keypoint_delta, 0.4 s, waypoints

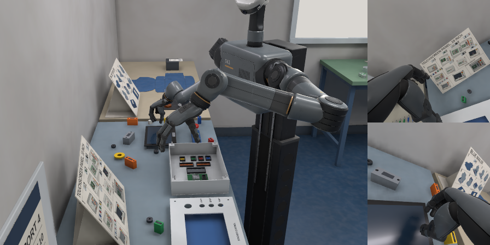R -141 849 1932, 0 100 -2, -84 0 54, 28, tips 17 25 124, 26 69 125, 6 69 125, -13 40 67. L -11 543 1072, 1 100 1, 97 -1 25, 96, tips 17 13 122, 29 -106 123, 6 -107 125, -18 -107 121. Base. Camera 928, 0 41 91, 100 -1 0

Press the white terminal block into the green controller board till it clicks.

R451517625495501497504500508t500500501i500500500m500500500r500500500 L500500500t500500500m500500500r500500500 B500500500
